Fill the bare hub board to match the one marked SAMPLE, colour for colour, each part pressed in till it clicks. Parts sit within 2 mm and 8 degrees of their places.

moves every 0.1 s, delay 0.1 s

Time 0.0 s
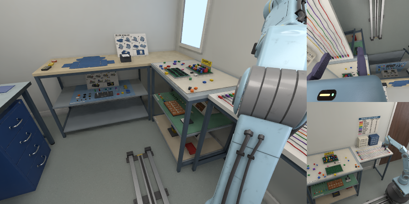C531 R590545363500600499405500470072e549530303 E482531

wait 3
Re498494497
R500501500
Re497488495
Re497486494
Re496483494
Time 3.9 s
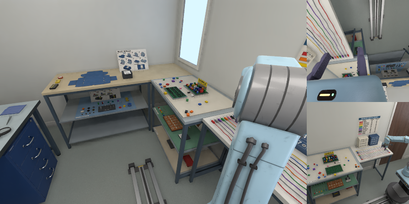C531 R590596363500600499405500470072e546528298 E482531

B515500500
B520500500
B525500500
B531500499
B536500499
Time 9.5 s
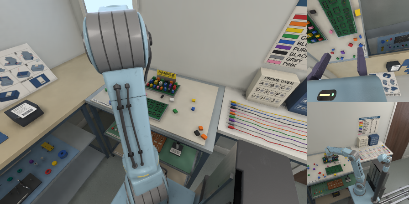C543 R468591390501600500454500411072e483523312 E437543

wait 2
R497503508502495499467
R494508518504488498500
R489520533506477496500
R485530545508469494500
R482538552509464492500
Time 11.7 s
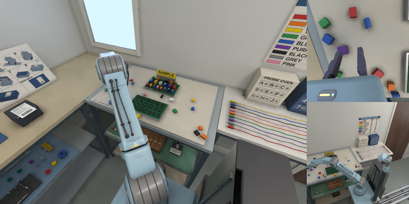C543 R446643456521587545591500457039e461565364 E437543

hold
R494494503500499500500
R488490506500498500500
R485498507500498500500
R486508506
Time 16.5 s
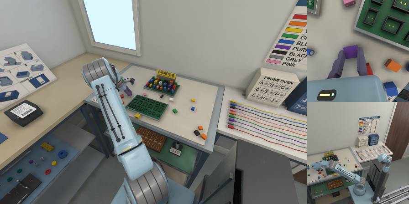C543 R460653432550587505510500401030e450569361 E437543

hold
R500502500
R500501500499500500510
R500501500499500500508
hold
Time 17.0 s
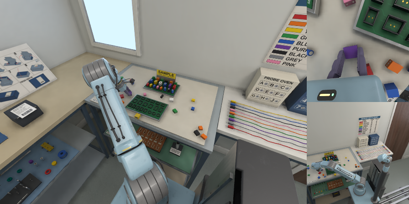C543 R460653432550586505510500401035e449569361 E437543

hold
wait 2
R500499499
R500498497500500501500
R500498498500500505500
R501498499499500512500
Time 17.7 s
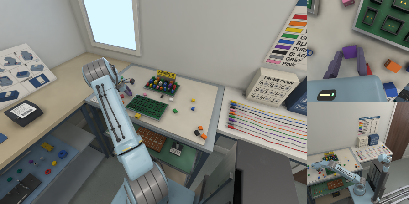C543 R460653432549587505510500401039e450568360 E437543

R502499500497500524500
R502498501496500534500
R503498501496500537500
R501498501496501537500
R501498501496501538500
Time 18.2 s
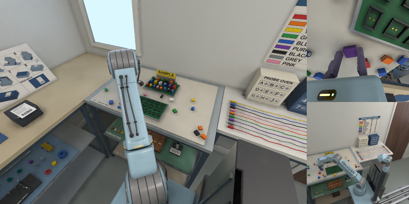C543 R460653431500600499511499401039e472560364 E437543

R503498501497500538500
R502499501498500532500
R501500501498501523500
R500501500498500514500
hold
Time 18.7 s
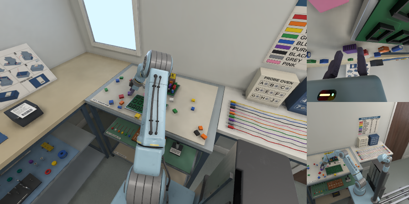C543 R461653432448585495510500401039e503564368 E437543

R500500500
hold
hold
R499502500500501500500
R498504499500501500461
R499504500
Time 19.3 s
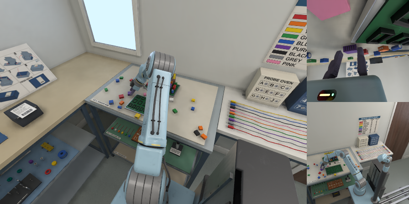C543 R461653432446584494510500400039e506565369 E437543

R500502501
R500501501
hold
hold
hold
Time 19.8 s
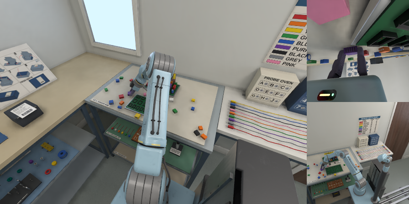C543 R460654432446584495510500400031e505566370 E437543

hold
R500488500
R501477499499500499500
R505477494497501494500
R513486488493503487500
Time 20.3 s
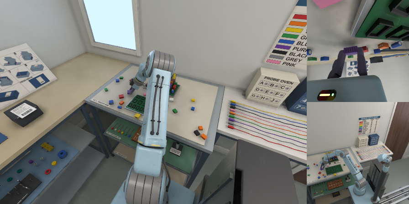C543 R460649432446584494510499400030e505563368 E437543

R524489478488505475500
R535488469484507464500
R541488464484510456500
R544489462486511452500
R545490461489510450500
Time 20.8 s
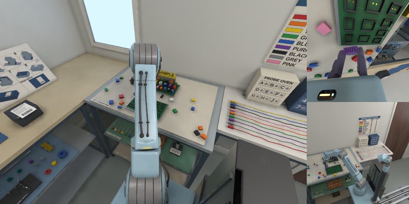C543 R475642419490597478491477403030e489552360 E437543

R545491461492509450500
R543493463496508452500
R539496467499506455500
R529499475500503465500
R518503484500501477500
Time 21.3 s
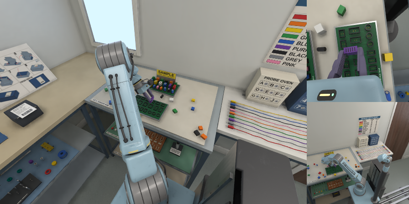C543 R498637399562569463457491410030e466551354 E437543

R510509491500500488500
R503512497
R501509499
R500503500
hold
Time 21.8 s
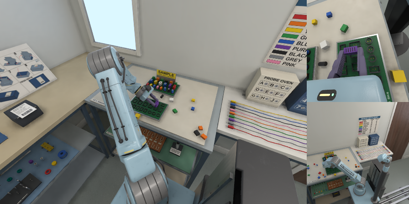C543 R503641394575554463456500410030e460556356 E437543

hold
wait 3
R499503500
R498507500499499501500
R498508500
R499508500500500500500
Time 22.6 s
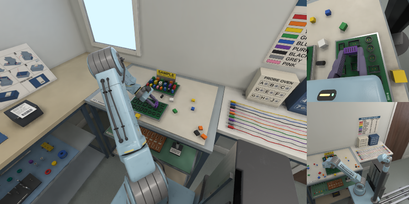C543 R502643394575555463456499410030e459557356 E437543

R500507500
R500506500
R500506500
R500506500
R500508500
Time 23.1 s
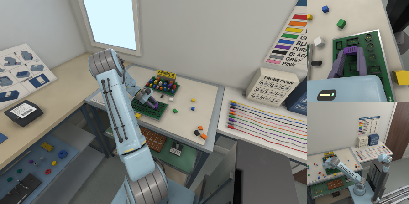C543 R502646395575555463456500410030e459559358 E437543

R500509500
R500509500
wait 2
R500505500
R500501500499500502510
R500501499499500502506
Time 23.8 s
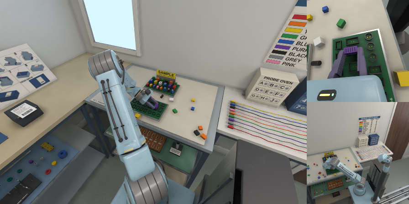C543 R502647395576554463456501410030e458560359 E437543

R500500500
R500499500
hold
hold
hold
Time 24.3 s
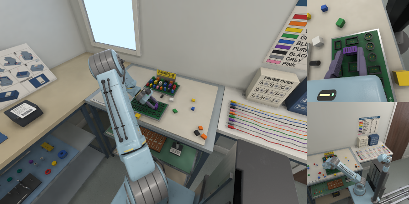C543 R502647394575555463456499410037e459559358 E437543

R499497499
R499491498
R499479498
R498470500501500500500
R491476504507501503500
R481488510514502506503
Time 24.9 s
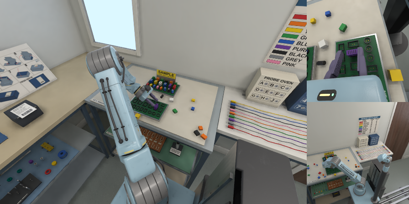C543 R501639394575555463456500410037e459554354 E437543

R464498518526504513500
R450503525536507519500
R444504528539510524500
R442506529537512527500
R445507528534513529500
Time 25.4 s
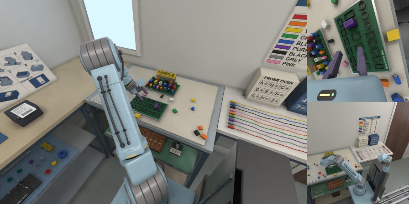C543 R482637404554584493444530423040e462544344 E437543

R449508525529512530500e511491493
R451508525526512530500
R453509524522512531500
R453510523520511532500
R463510520516509528500
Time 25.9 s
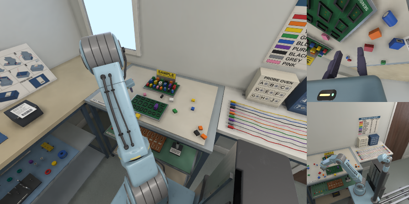C543 R454642418507594534413523456040e466541341 E437543

R472511514511507521500
R484508508506504513500
R495504503
R500501501501500502500
R500501500
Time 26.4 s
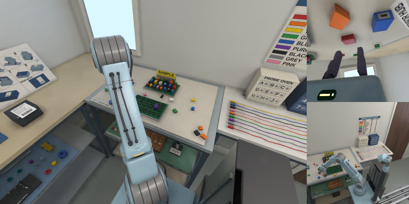C543 R441645425483584551405500468040e469543346 E437543

hold
hold
hold
R501510501
R502519501
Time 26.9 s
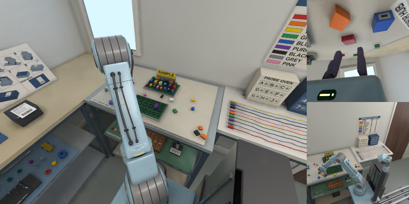C543 R441646425482584552405500467040e469543346 E437543

R502521501
R501516500500500500460
R501509500
R501502501
hold
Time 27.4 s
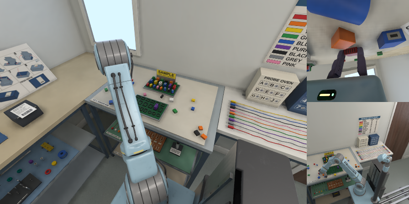C543 R442654425482584551406500467031e468548351 E437543

hold
hold
R500488500
R501476500500501501500
R506471497499505504500
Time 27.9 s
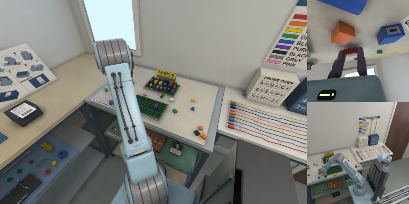C543 R442651425482584551405500467030e469547350 E437543

R512474495497509509500
R519478493496513514500
R524484492495516518500
R526486491494517520500
R525488491493517519500
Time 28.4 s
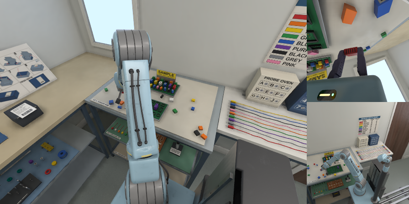C543 R451639422474582551403476490030e484539344 E437543

R525489491492517519500e545496493
R525491491491517519500e545498492
R529490489489519522500e550500490
R533490489489520523500e549501488
R531492489488520523500e543502486
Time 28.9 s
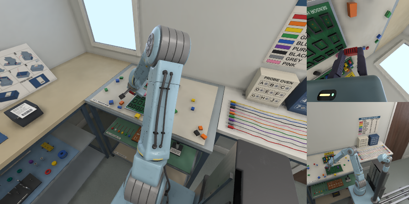C543 R464634417462579549420445526030e508537340 E437543

R535494487485522526500e538501484
R540494485481524529500e533500482
R544496484478526531500e528500482
R545499484476525531500e522502486
R544502484474524530500e520504490
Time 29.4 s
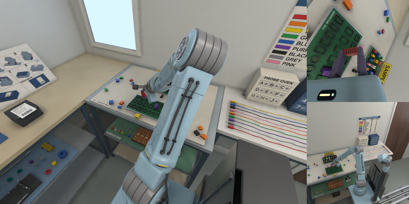C543 R485631409445570545476435572030e527537331 E437543

R544505484472523530500
R544508483471522529500
R542511484471520527500
R535516487475516522500
R524520491482510515500
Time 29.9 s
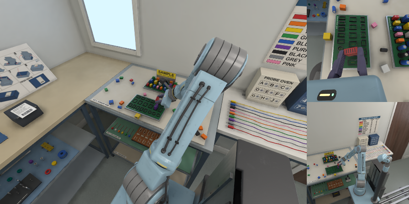C543 R508634400428557539536483592030e538541328 E437543

R514521495489506509500
R505517498
R501512499e509509504
R500506500
hold
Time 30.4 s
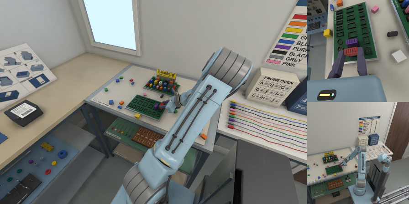C543 R513643398425554537544500590030e547548332 E437543

hold
hold
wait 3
R499502499
R497504498499501500500
R498506499
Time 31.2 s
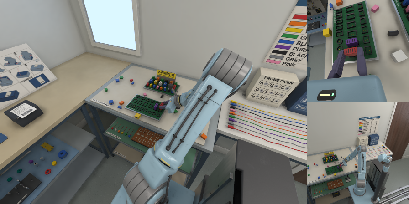C543 R513643398425554537544500590030e547549332 E437543

R499506499
R500506500
R500505500
R500506500
R500506500
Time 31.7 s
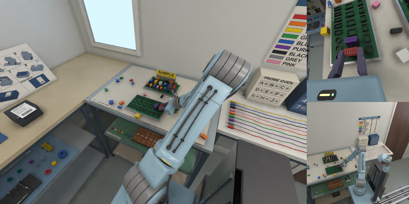C543 R512646397425555537545501589030e548550333 E437543

R500508500
R500508500
R500509500
hold
hold
R500504500
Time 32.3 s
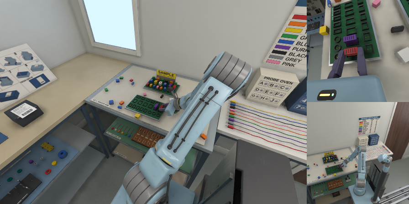C543 R512648398424554537545501589030e549552335 E437543

R500501500500500498510
R500501500500500499506
R500500500
hold
hold
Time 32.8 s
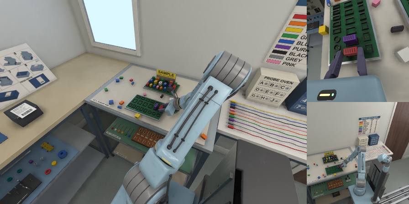C543 R512648397425554537545501589037e549551334 E437543

hold
R500497501
R501491502
R501479502
R502470500499500500500
R507476493495500496500
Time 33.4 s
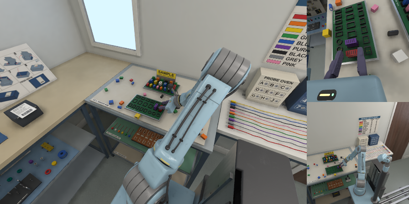C543 R512641398425555537545501589037e546548333 E437543

R516490485489500490490
R529500474479501481500e470478491
R541504464471502474500
R547506459469504469500
R551507457469505465500
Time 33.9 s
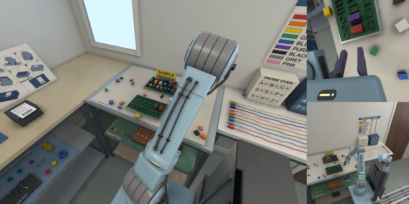C543 R527638385447583515550517585027e532537327 E437543

R552509455470506463500
R553511454471507461500e471499515
R552513455474507460500e474505522
R552514455476507458500e473512532
R543513463481505464500
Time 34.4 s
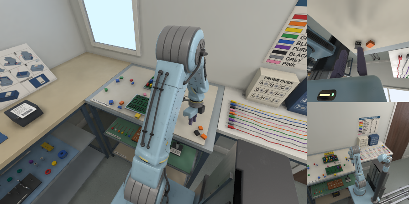C543 R555643360511594469572514568027e515534333 E437543

R529511476488503475500
R516508486494501486500
R506504495497500494500
hold
hold
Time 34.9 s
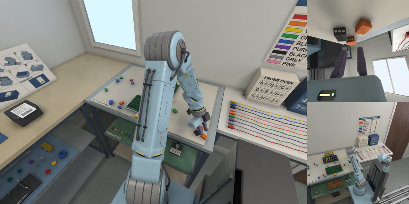C543 R566647351538580454577500564027e507540346 E437543

R500501499
hold
hold
R500501500
R499506499500501500500
R499512498500503500500
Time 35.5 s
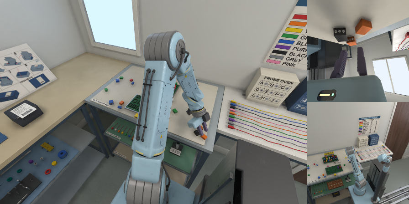C543 R566647351538580454577500564027e507541346 E437543

R500516498
R500515499500501500473
R499509499
hold
hold
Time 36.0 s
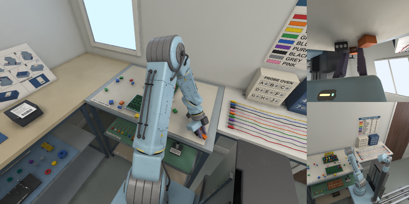C543 R565653350537580452579500562020e508545351 E437543

R499500500
hold
hold
hold
hold
R500487500
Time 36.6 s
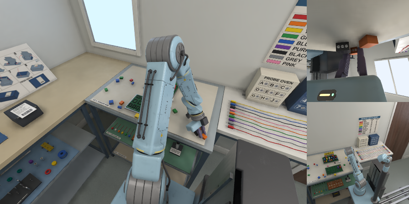C543 R565653350537580453579500562018e508545351 E437543

R499477501500499501500
R493479506497496505500
R487488513493492510500
R477492523488485518500
R468493530485479526500e508504503
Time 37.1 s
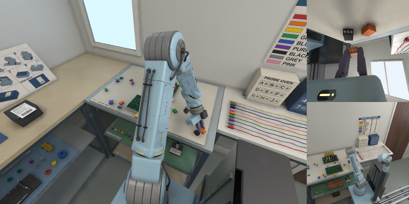C543 R561645354532580450572513568018e507540345 E437543

R463494535484477531500e510507507
R463494535486476533500e510511512
R461495536488475535500e509514515
R460495537489475536500e510517517
R459496538491475538500
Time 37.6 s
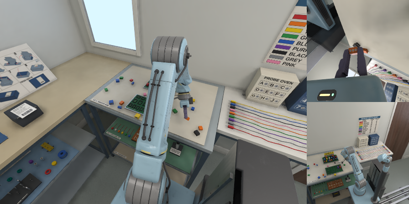C543 R541642373510579439515560579018e511545350 E437543

R458497539494475541500
R457497541496475543500
R457498542498475544500
R457499541501476544500e516537524
R459500539504479543500e516539523
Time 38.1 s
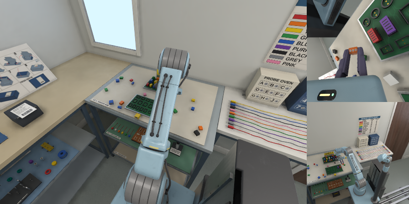C543 R519640395482569430436546561018e517558362 E437543

R465501534505483538500
R474503525504488528500
R485506514503494516500
R493511506502497508500
R498512501
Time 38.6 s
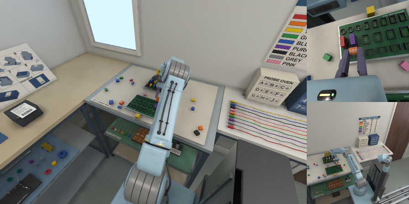C543 R504641409465560428410501544018e521575371 E437543

R500507500
hold
hold
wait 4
R501503501499501499500
R501506502
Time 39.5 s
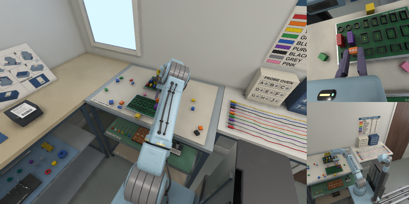C543 R504644409465560428410500544018e522577372 E437543

R501507502499500499500
R500506500
R500506500
R500507500
R500508500
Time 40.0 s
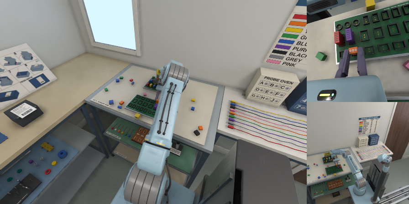C543 R505647409466560428410502544018e521579374 E437543

R500509500
hold
hold
R500505500
R500502500501500500510
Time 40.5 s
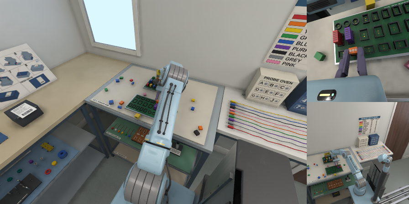C543 R505648410465559427410502544018e521581375 E437543

R499501500501500500506
R500500500
hold
hold
hold
R499497501
